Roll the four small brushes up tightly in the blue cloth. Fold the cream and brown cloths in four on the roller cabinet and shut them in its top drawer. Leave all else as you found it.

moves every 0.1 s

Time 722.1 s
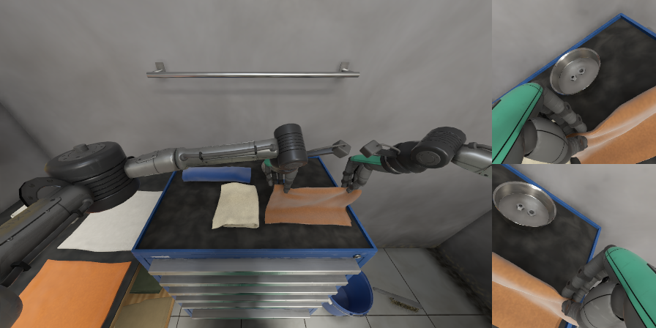C538 R577590338488599496500504600002t514535624i521551626m504553625r488552620l472549609e627541242 L528590337511599496499496400002t515465625i522449626m505448625r488447620l473451609e438548302 E500536

R500512511498500500500 L500513511498500499500
R500511511 L500512511
R500512511499500499500 L499511511498500500500
R500511511499500499500 L499511511
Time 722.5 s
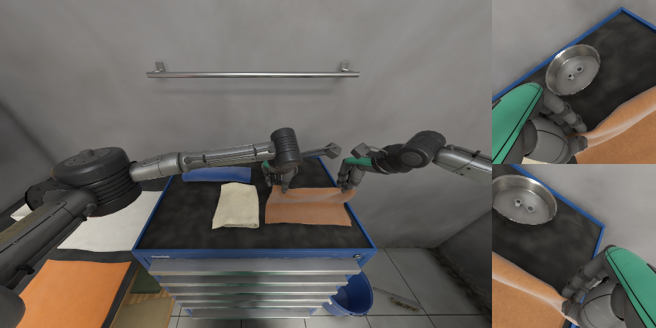C538 R577595342488599494500506600002t514535624i521551626m504553625r488552620l472549609e626545247 L528595341512599493499493400002t515465625i522449626m505448625r488447620l473451609e438550302 E500536

R500511510498500500500 L500511511499500500500
R500510510 L500511510499500500500
R499511510499500500500 L500510510498500500500
R500510510499500500500 L500510509
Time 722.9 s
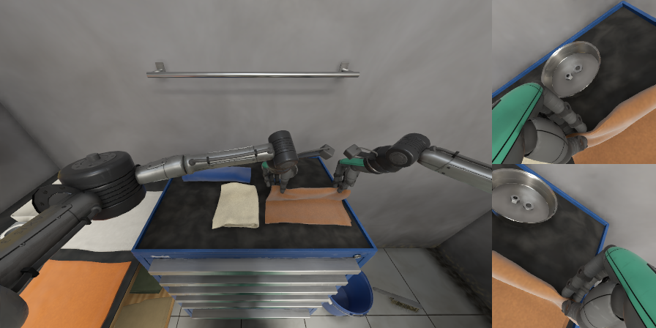C538 R577599346488599491500509600002t514535624i521551626m504553625r488552620l472549609e624548251 L528599346511599491499491400002t515465625i522449626m505448625r488447620l473451609e439552302 E500536

R499510509498500500500 L500510510498500500500
R500509510 L500510510
R500510510498500499500 L500510510498500500500
R500510510 L500510509
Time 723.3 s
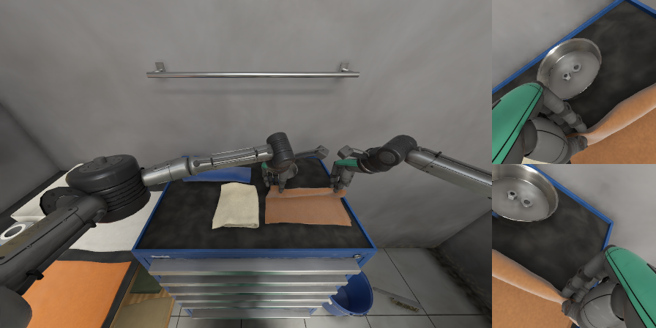C538 R577603350488599489500512599002t514535624i521551626m504553625r488552620l472549609e622551255 L528603350511599488499489401002t515465625i522449626m505448625r488447620l473451609e441554301 E500536

R500510509499500500500 L500510509498500499500
R500510509499500500500 L500509509
R500510509498500500500e495503511 L500509510499500500500
R500509510 L500510510499500500500e507500501
